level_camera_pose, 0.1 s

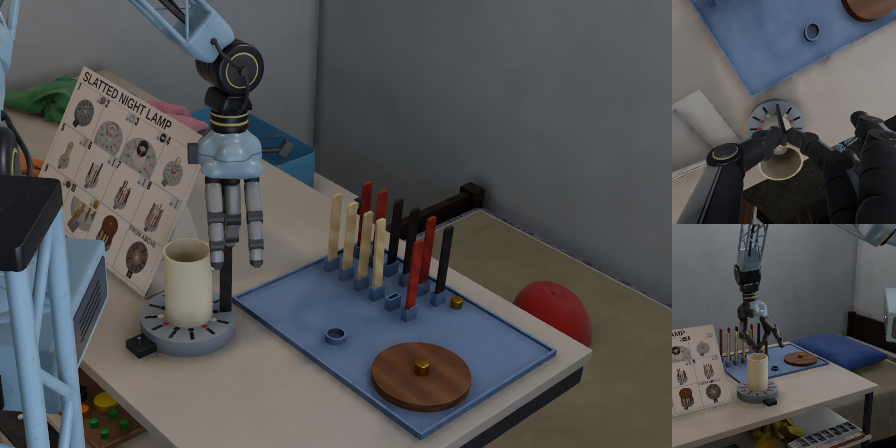R -130 869 1445, 1 99 -13, 21 -13 -97, 0, tips 0 -12 176, 30 96 176, 0 11 178, -30 95 175. Base. Camera 1053, 3 51 86, 100 -5 0
R467717611501599487521487403000t500500500i500500500m500500500r500500500 B500500500

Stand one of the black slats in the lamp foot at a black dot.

R467718611501599487521487403000t500514494m500478490
